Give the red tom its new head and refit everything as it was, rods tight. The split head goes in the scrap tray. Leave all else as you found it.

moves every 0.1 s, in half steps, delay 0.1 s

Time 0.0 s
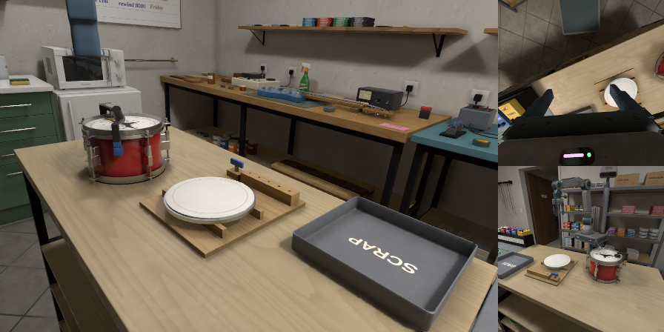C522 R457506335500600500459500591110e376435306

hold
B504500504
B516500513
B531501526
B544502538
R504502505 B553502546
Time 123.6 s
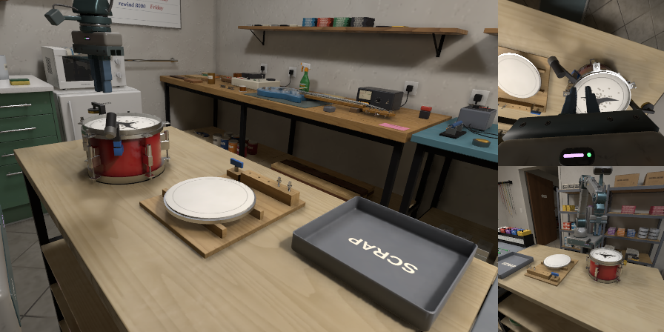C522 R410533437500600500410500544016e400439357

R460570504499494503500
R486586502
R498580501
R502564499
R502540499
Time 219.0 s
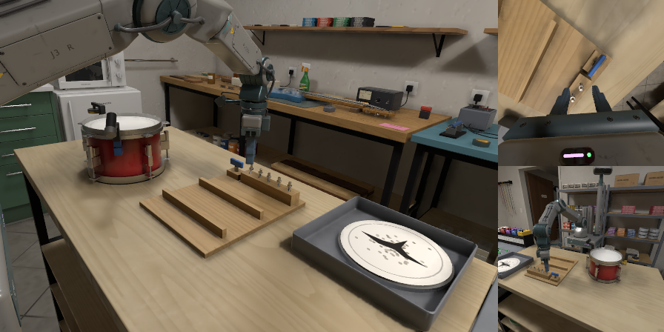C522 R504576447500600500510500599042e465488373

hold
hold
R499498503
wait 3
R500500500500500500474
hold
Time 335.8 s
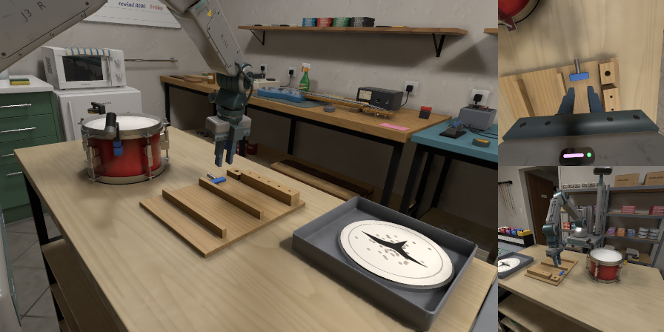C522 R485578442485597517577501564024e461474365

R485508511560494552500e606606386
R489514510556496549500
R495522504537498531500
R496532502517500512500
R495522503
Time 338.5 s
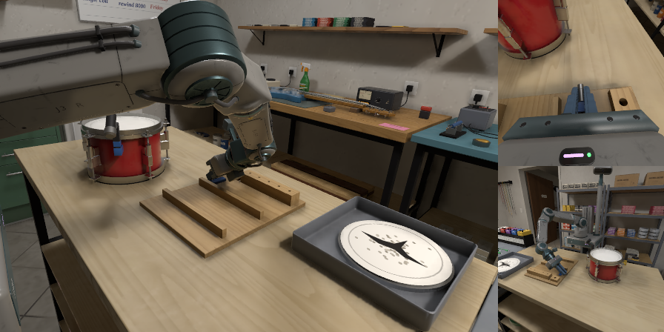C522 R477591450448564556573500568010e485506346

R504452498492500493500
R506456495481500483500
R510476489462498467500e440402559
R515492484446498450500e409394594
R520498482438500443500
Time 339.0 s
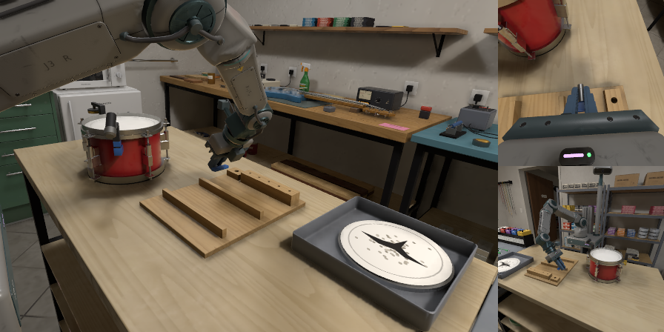C522 R479582448461582541573501568010e477490352

R524498480437500441500
R527498476437500441500
R527498476436500439500
R526498479436500439500e403524608
R524498480436500439500e414548600
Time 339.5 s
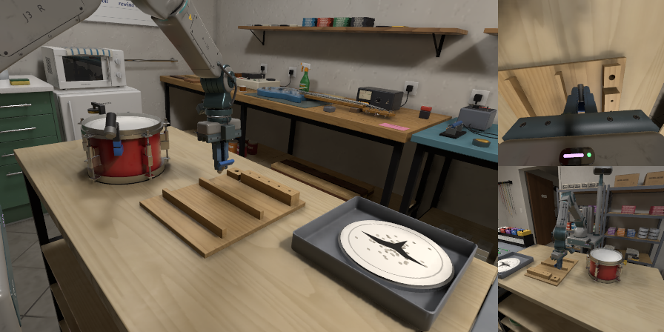C522 R485582442511598487573501568010e448475381

R522502481443500445500
R517506485452500454500
R511512490468500469500
R506520495483498484500
R503524496
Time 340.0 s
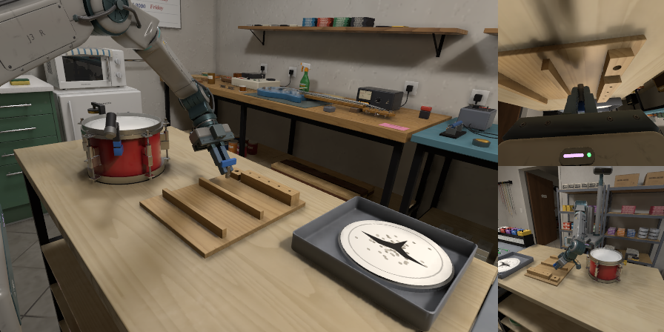C522 R489584439546573450573500568010e431490402

R499524498
R500524500
R500520500
R500512500
hold
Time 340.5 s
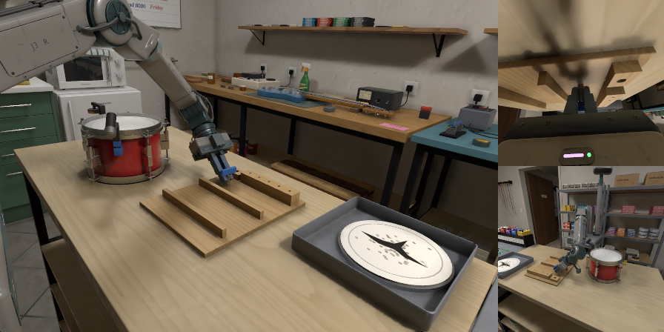C522 R489590438547572450573500568010e431495404

hold
R499500498
hold
R500502500
hold
R500502500
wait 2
R500504500
R500506500
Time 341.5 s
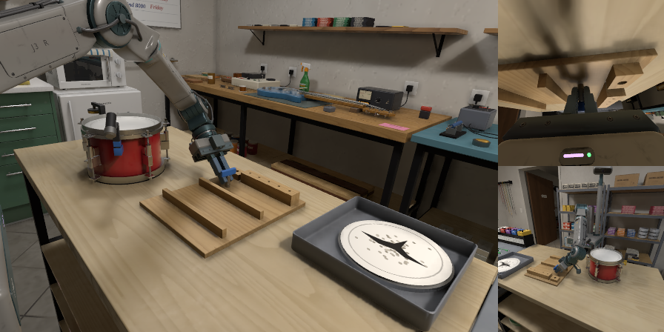C522 R489590438547572450573500568010e431495404

hold
hold
R500506500500500500520
hold
hold
hold
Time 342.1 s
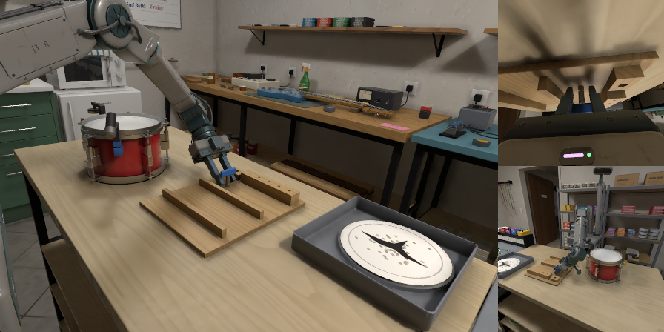C522 R489591438548572449573500568030e430496405

R496496502
R490492511
R484488517
R483488519
R483488519
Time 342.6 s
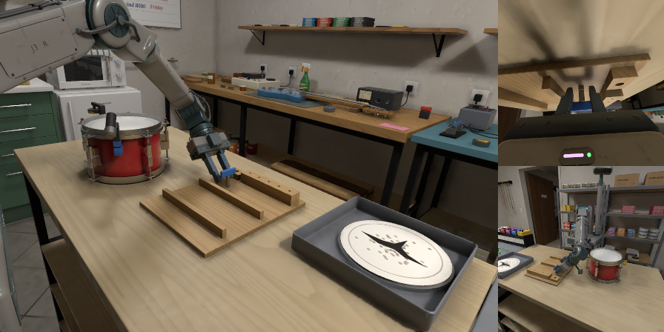C522 R487589441548572450573500568030e429496405

R484490517
R488492512
hold
R498498501
hold
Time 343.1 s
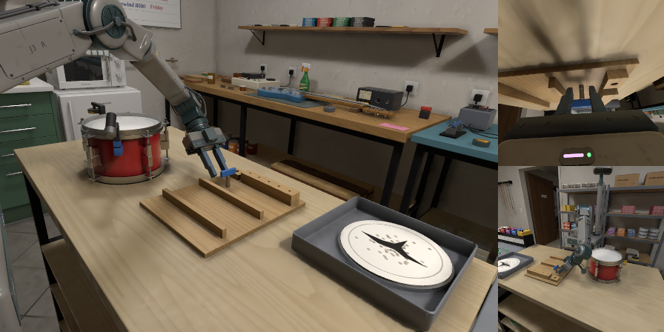C522 R484587444548572449573500568030e427496406

hold
R490484511
R482466522501500502500
R481446525503490505500
R490440516503476512500
R505460502508456521500e515416451
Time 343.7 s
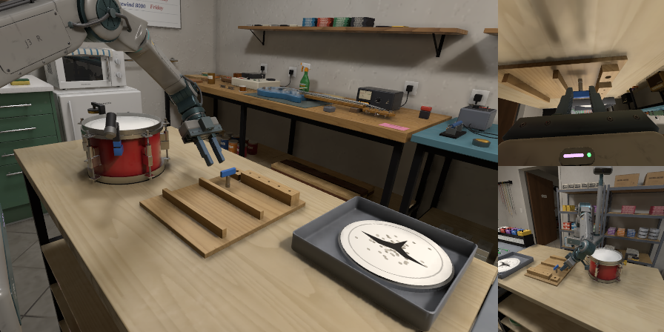C522 R480579448548574453569501572030e425493406

R518488491514438529500
R523500487515432533500
R518502487514430533500
R516502486510430535500
R516502483505432535500
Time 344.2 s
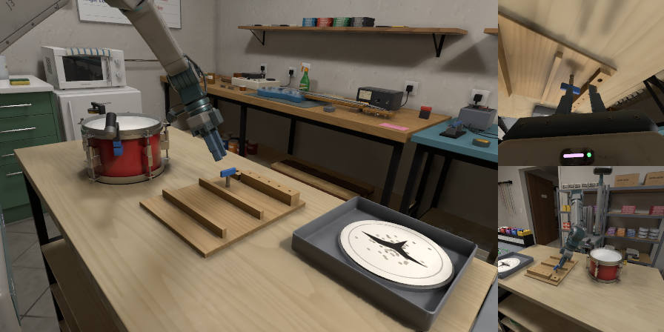C522 R484576446542590490516503599030e433471389

R516502482498432534500
R515502480492432535500
R514500478488430535500e588530439
R515500475487432533500
R512500479489444527500
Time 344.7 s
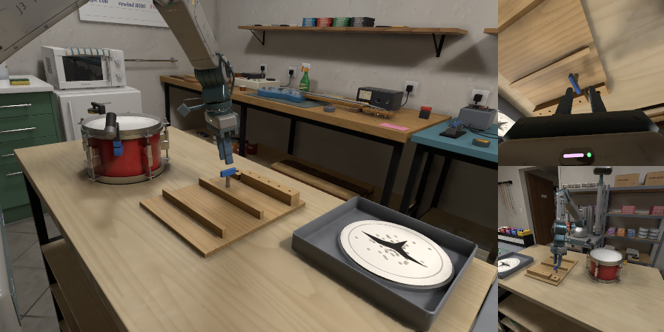C522 R488576441513599503453504588030e453470370

R507500486492460521500
R503502492497478512500
hold
hold
hold
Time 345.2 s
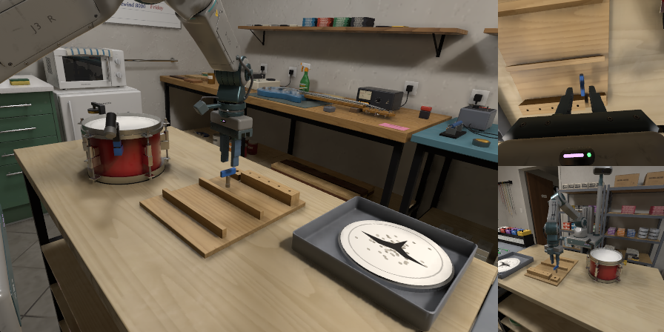C522 R490576438500600501432499573030e463476365

hold
R497512499499502498500
R494522501
R496528502500502500500
R499526498
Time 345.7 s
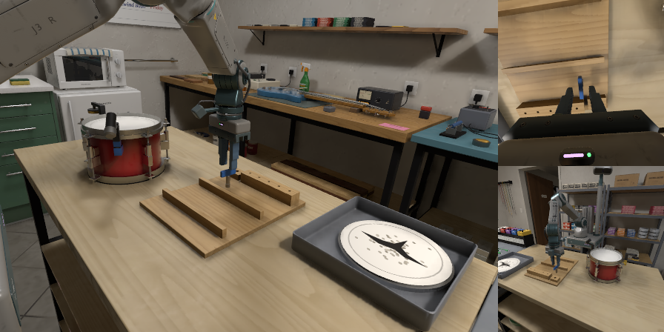C522 R489579439500600500432500574030e463477366

R501524497
R500520500
hold
hold
hold
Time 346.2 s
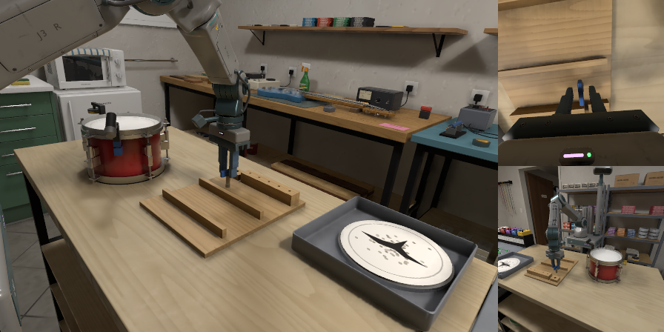C522 R489584438500600500433500574030e464480367

hold
R500500500500500500470
hold
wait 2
R500498500
R500480500
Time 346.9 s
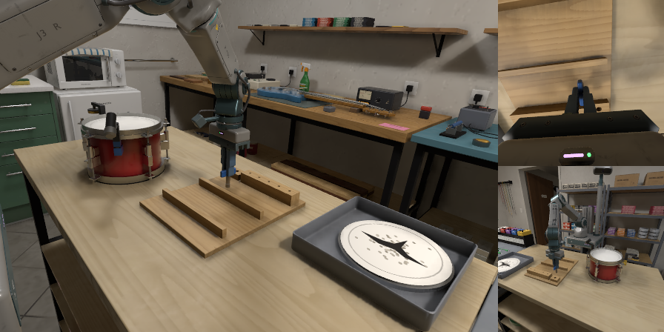C522 R489584438500600500433500574008e464479367

R501460502500492500500
R504452514500462500500
R508456527498432501500e514516496
R512472539498410501500
R513486542500398500500
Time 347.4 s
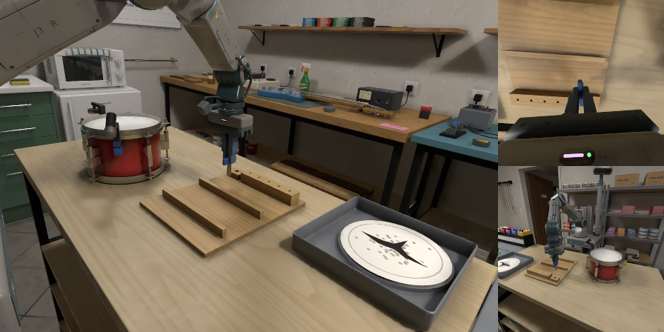C522 R490575441500600500415500553008e464479366

R513494542500392500500
R512496541500392500500
R512498539500400500500
R510496535500410500500e507542523
R508498527500432500500e503534516
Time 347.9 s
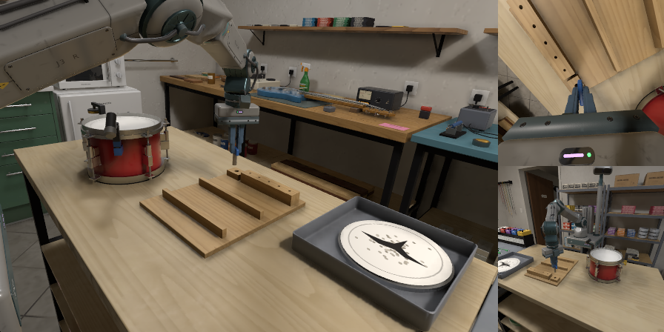C522 R493572452499600500408499461008e468491372

R506500517502454499500e501520513
R502498508502476499500
hold
hold
hold
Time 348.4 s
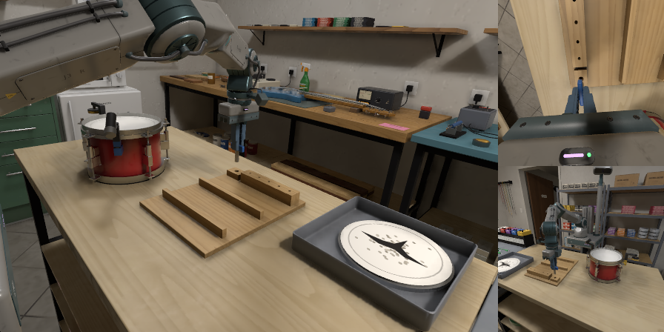C522 R494572457500600500429500429008e468495374

R500520500
R500538500
R500544500
R500538500
R499534498
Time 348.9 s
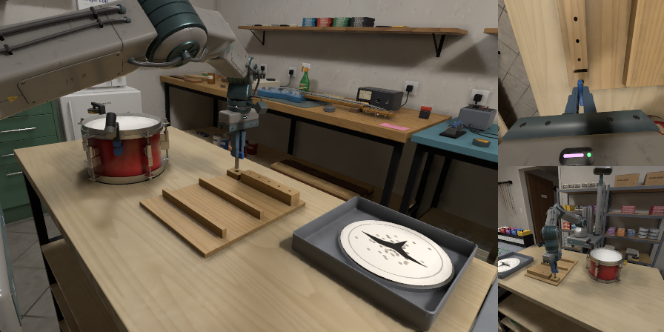C522 R495578457500600500429500430008e469498375

R498528501
R498516501
hold
hold
R500502500500500500528
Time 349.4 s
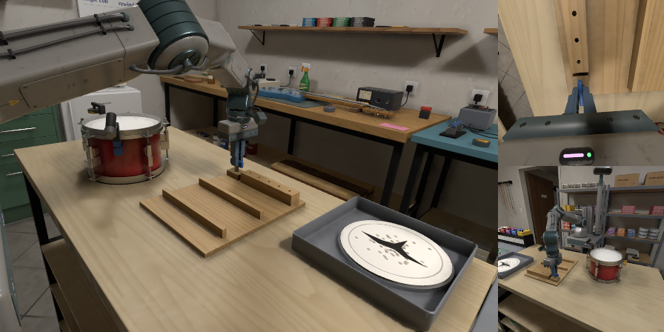C522 R494584457500600500429500430008e469501376

hold
R500502500
hold
R500486500
R500464500
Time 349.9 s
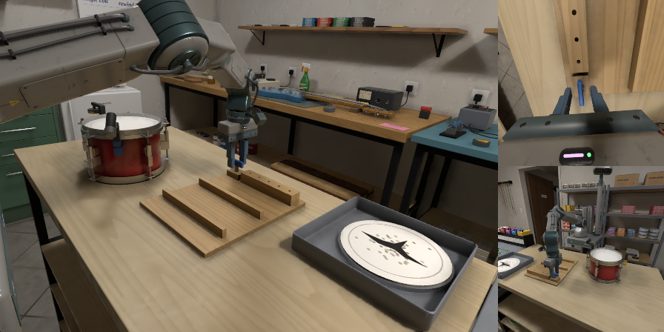C522 R494584457500600500429500430036e469501376

R487440495500490500500
R466422489500470500500e496450478
R436424481498440501500e496442464
R403442473498412501500e497440457
R384456469500394500500e497444455
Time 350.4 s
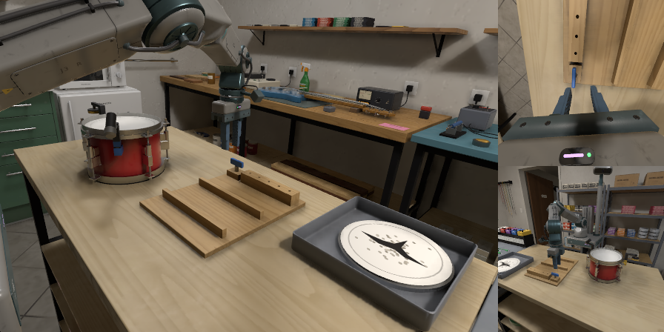C522 R487568455500600500447500415036e468490371

R376460466500386500500e496454458
R373460465498384501500e495462465
R373460465499386503500e494470474
R376460466499386503500e495478480
R376462466498386501500e495486489
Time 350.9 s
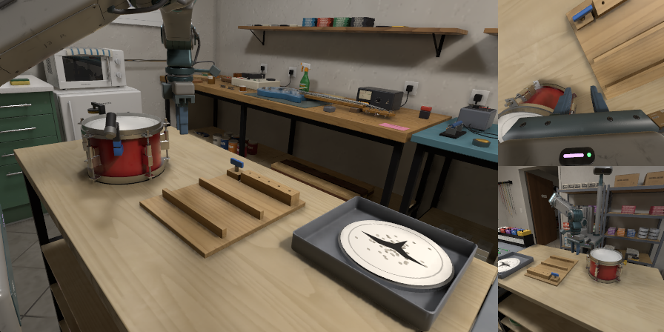C522 R454557445501600500546500411036e467478360

R378462467498388501500e495490498
R384464469499394503500e495496504
R401470474499410503500e496502511
R427480481499436503500
R457488489498462501500
